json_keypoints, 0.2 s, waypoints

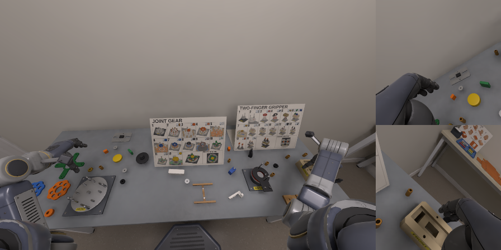R 386 -682 106, 0 2 -100, 13 -99 -2, 96, tips 15 -11 123, 21 105 124, 4 106 125, -13 106 121, -28 104 102. L 406 437 253, 17 3 -98, -97 -17 -17, 95, tips 15 9 124, 21 -101 126, 4 -102 125, -13 -103 122, -28 -102 104. Base. Head -3 46. Camera 113 -5 726, 70 -3 -72, -5 -100 0
{"right": {"points": [386.3, -684.7, 226.5, 378.8, -624.9, 107.6, 393.8, -739.9, 105.4], "thumb": [15.3, -11.3, 123.0], "index": [20.8, 104.9, 124.1], "middle": [4.2, 105.7, 125.3], "ring": [-12.8, 105.9, 121.4], "little": [-28.0, 104.0, 102.4]}, "left": {"points": [385.3, 433.6, 370.7, 349.9, 427.6, 242.5, 461.9, 447.0, 262.6], "thumb": [14.8, 8.8, 124.1], "index": [21.2, -100.8, 125.8], "middle": [4.2, -102.5, 125.2], "ring": [-12.5, -102.6, 121.6], "little": [-28.1, -101.7, 103.8]}, "base": [0.0, 0.0, 0.000], "head": [-0.049, 0.800]}

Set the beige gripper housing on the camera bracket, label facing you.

{"right": {"points": [385.8, -715.5, 208.5, 387.9, -657.2, 88.6, 383.5, -773.1, 88.3], "thumb": [15.0, -11.5, 123.1], "index": [21.3, 104.8, 124.2], "middle": [3.6, 106.0, 125.4], "ring": [-12.8, 106.8, 122.0], "little": [-27.9, 104.3, 102.3]}, "left": {"points": [385.5, 433.6, 370.7, 350.4, 427.5, 242.5, 461.8, 446.9, 262.5], "thumb": [14.9, 9.0, 124.2], "index": [21.2, -102.2, 125.7], "middle": [4.3, -102.7, 125.7], "ring": [-12.5, -102.7, 121.6], "little": [-28.4, -102.2, 103.9]}, "base": [-0.1, 0.2, 0.000]}
